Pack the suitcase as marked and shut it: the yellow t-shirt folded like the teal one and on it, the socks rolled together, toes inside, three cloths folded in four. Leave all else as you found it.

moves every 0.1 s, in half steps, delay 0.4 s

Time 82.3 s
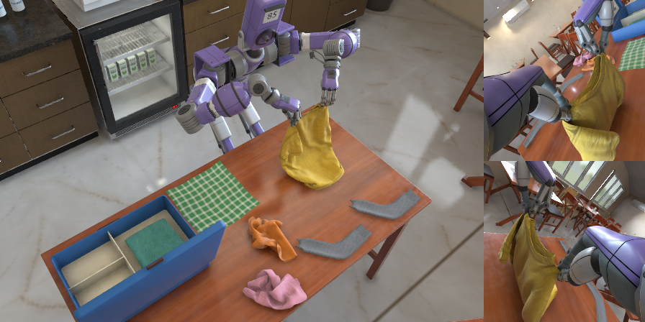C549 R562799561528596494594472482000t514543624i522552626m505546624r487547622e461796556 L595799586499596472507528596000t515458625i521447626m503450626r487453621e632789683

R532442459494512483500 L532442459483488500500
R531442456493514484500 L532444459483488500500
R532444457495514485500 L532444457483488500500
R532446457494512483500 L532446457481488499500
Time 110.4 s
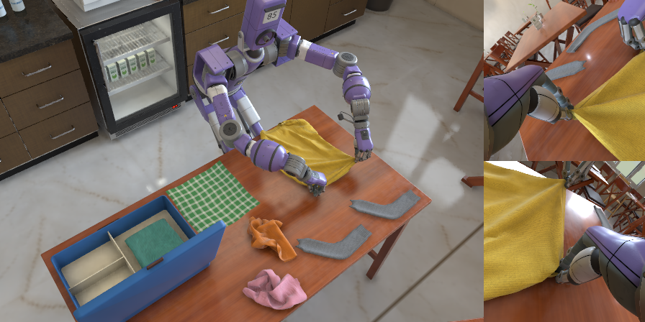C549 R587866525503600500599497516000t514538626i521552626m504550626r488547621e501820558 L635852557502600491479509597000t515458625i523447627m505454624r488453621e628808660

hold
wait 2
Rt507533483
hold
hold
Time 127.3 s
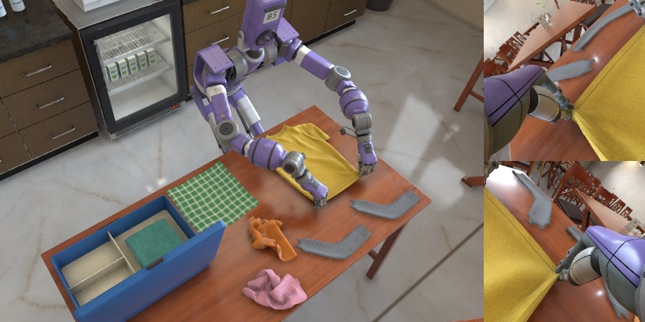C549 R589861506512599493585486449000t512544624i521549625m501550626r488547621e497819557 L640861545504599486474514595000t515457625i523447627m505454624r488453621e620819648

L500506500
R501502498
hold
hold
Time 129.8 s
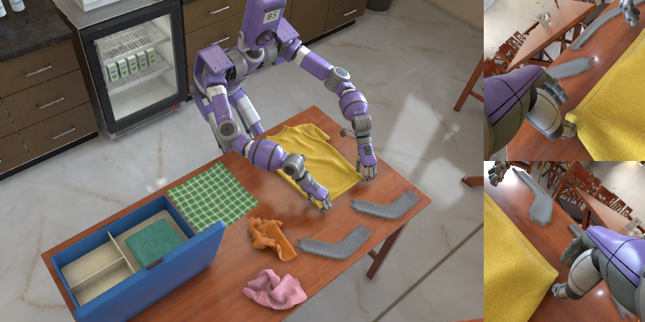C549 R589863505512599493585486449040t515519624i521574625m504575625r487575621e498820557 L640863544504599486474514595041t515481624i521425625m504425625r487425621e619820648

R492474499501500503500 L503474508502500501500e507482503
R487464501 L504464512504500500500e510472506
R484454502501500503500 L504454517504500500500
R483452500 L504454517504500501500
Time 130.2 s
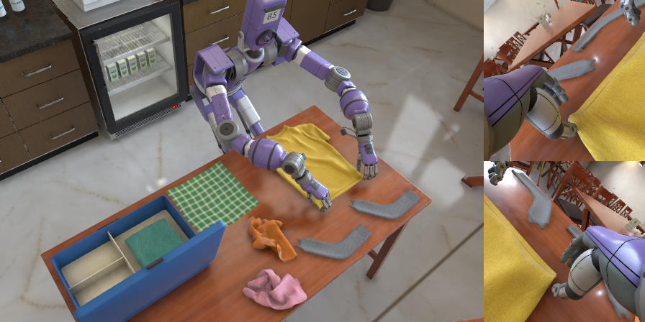C549 R589860505512599493585486449040t515519624i521574625m504575625r487575621e497819557 L640860544504599486474515595041t515481624i521425625m504425625r487425621e620819648

R487462501501500503500 L503462514
R489474500 L503472510502500501500
R496490500502500501500
hold
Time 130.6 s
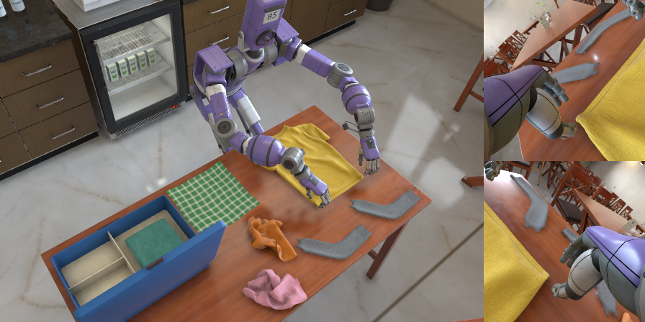C549 R586853505510599493585487449040t515519624i521574625m504575625r487575621e495816556 L641853547504599488474512596041t515481624i521425625m504425625r487425621e622814649

hold
hold
R481486510501498503500e478488495 L498486521502500501500
R460470518e452482491 L494472543504502501500
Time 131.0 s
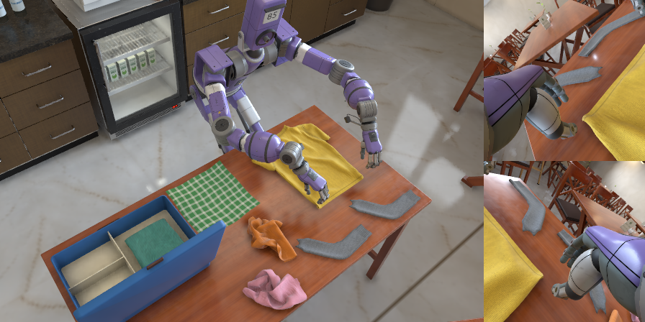C549 R584847505509599494585489449040t515519624i521574625m504575625r487575621e494813555 L642847549503599489474511596041t515481624i521425625m504425625r487425621e623812651

R443458529503498503500 L488458562504502501500
R434456536504496506500 L483454575506504502500
R430454541504496506500 L480454581507504503500
R431458543504498506500 L479458580507504503500
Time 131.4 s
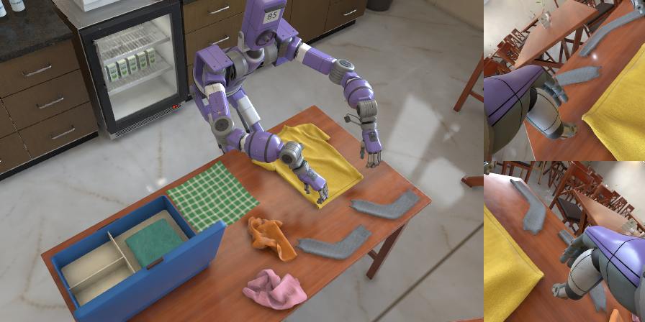C549 R582846506508599494586490449040t515520624i521574625m504575625r487575621e492812555 L641846551503599490474510596041t515481624i521425625m504425625r487425621e624811652

R430464545504496506500 L477464579508504501500e518480561
R431472548506496507500 L472472579507504503500e515482560
R432480550506496507500 L469480578507504503500e511490563
R434486555504496506500 L467486577507504503500e508494559
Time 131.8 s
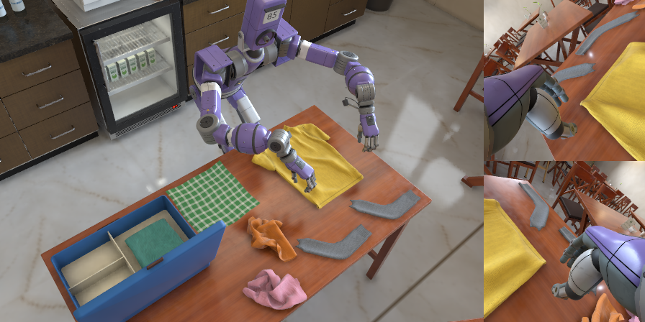C549 R568837514506600496587493451040t515520624i521574625m504575625r487575621e477809554 L638837566502600494476507597041t515481624i521425625m504425625r487425621e630808666

R434490557504494506500 L464490578507504503500e506492561
R434490557504494506500 L461492581507506503500
R434492562504494506500 L459494580507506503500
R435496564504494506500 L457496580508506501500
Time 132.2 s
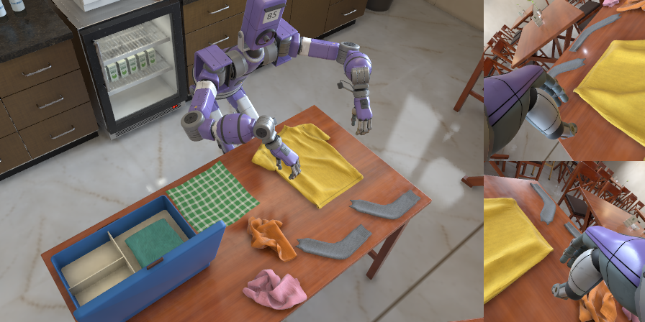C549 R553830524501600499588498453040t515520624i521574625m504575625r487575621e463806555 L632830584501600498479502598041t515481624i521425625m504425625r487425621e633805680

R435496564504494506500 L455496579507506503500
R438496563504494506500 L453496578507506503500
R450498555504494506500 L459498565506506502500
R464500541 L470500546504504501500
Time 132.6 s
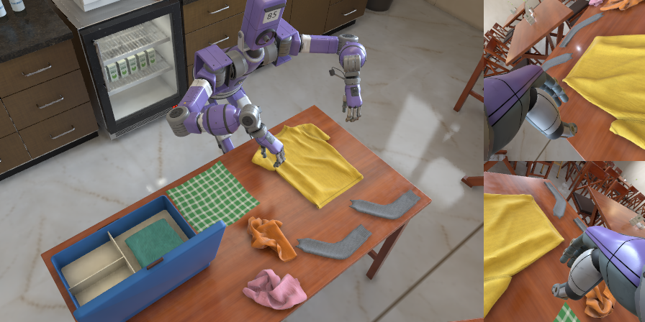C549 R537828539497600500590503457040t515520624i521574625m504575625r487575621e445805561 L622828604500600503483497598041t515481624i521425625m504425625r487425621e634804697

R483500521 L485502522
hold
hold
hold
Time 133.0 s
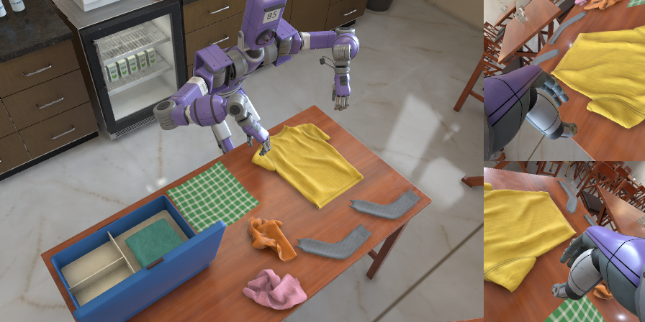C549 R524828551493600502592507461040t515520624i521574625m504575625r487575621e434803567 L613827619500600507487493599041t515481624i521425625m504425625r487425621e632803708

R503512510500496500500t500503500i500498500m500498500r500497500 L489510500500504500500t500498500i500502500m500502500r500503500
R508524523501490498500t500505500i500496500m500495500r500495500 L478522502497510501500t500495500i500504500m500504500r500505500
R510536534499486497500i500496500 L469536502497512501500m500504500
R511542541499486497500t500504500i500496500m500495500r500495500 L462542502496514500500t500496500i500504500m500504500r500505500
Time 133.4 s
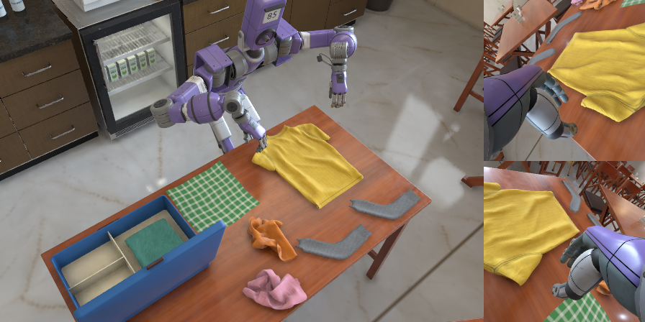C549 R523828553493600503592508461040t515520624i521574625m504575625r487575621e434803568 L612828621499600508487492599041t515481624i521425625m504425625r487425621e632803708

R513542542500486496500t500504500i500496500m500496500r500496500 L459544501496516500500t500497500i500504500m500504500r500504500e497506507
R515544543500484496500t500502500i500499500m500499500 L459544501496516500500t500497500m500504500
R514544545500484496500t501511497i500494499m500497499 L458544502496516500500t499500500i500499500m501500500
R514546545500484496500t500501500i500499500m500499500 L458546502496518500500t500492499i500503500m500502500
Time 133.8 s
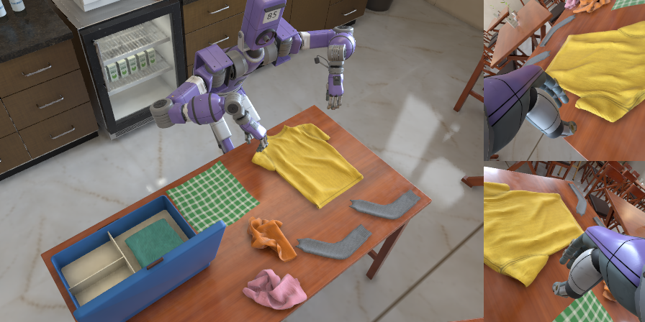C549 R524834559494600501595506468032t515524624i521571625m504570625r487570621e432804569 L607833621499600506494494600033t515477624i521429625m504429625r487429621e632805710

R515544543500484496500t501508498i500495499m500497499e498504499 L461544501496516500500t500499500i500501500
R515544543500484496500t500496502i500501501m500500501 L461544501496516500500t500495499i500502500
R512534535500486496500t500497501 L467536502496512500500t501488497i500507498m500504499
R507526525499490497500 L478524500497510501500t500499500i500501500m501500500
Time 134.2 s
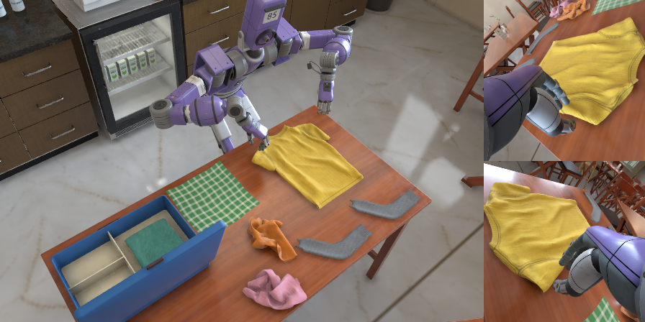C549 R528843568497600500598503480021t515530623i521566625m504567625r487567621e432806570 L598843621500600503507497600028t515474624i521431625m504432625r487433621e631808711

R504514512 L489512500t500504501m500499500
L498504499m500498501
hold
hold
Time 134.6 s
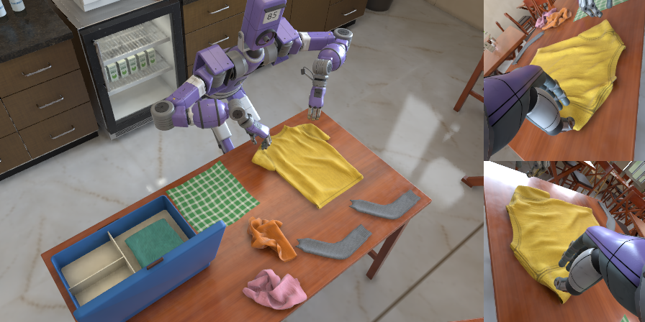C549 R531852576500600500600500490023t515529624i521566626m504566625r487567621e432808569 L590852622500600500517500599015t516465623i521436624m504435625r487433621e631811710

hold
R500512506501492498500 L491512501500508500500
R498524514501482498500 L484524502498516499500
R498534516501476498500 L480534501497524501500
R500538517499472497500 L482538501497528501500
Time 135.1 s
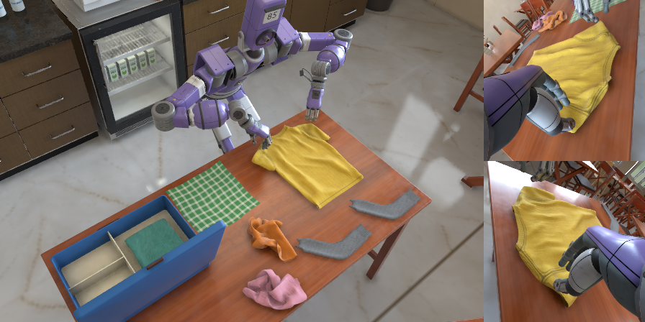C549 R531853577500600499600500491024t515528624i521567626m504566626r487567621e433808569 L589853621500600500519500598023t515472624i521434625m504433625r487433621e631811710

R501536513501480498500 L489536500497520501500
R501532507500490500500 L493532501
R501528503 L496528500500502500500
R499526502 L498524499
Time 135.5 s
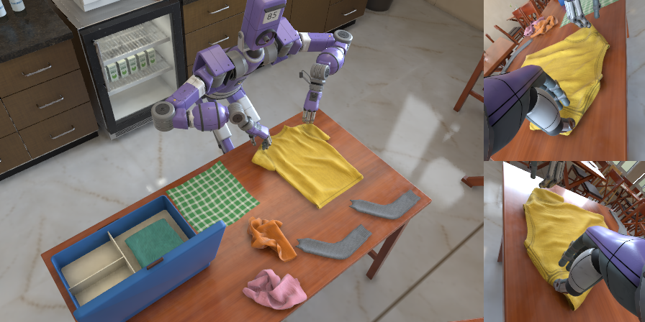C549 R531857580501600500600499503024t515528624i521567626m504566626r487567621e432809570 L586857622500600499530501596023t515472624i521434625m504433625r487433621e631813710

R500518500 L500518500
R500510500 L500512500
R500508500
hold
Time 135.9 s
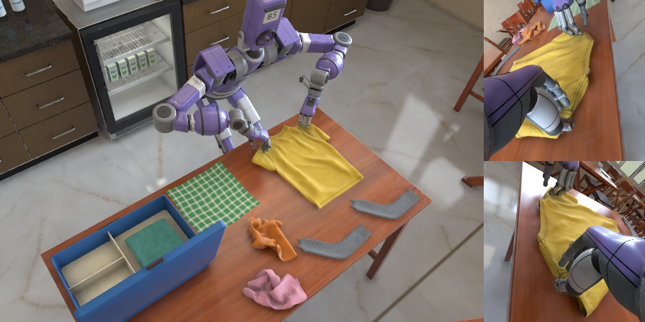C549 R531865582502600499599498513024t515528624i521567626m504566626r487567621e433812569 L584864622499600498538502592023t515472624i521434625m504433625r487433621e631816710

Ri500501500
Li501499501
Rt500503500i500498500m500498500r500498500 Lt500498500i501501500m500502500r500503500
Rt500505500i500496500m500496500r500495500 Lt500495500i500504500m500505500r500505500
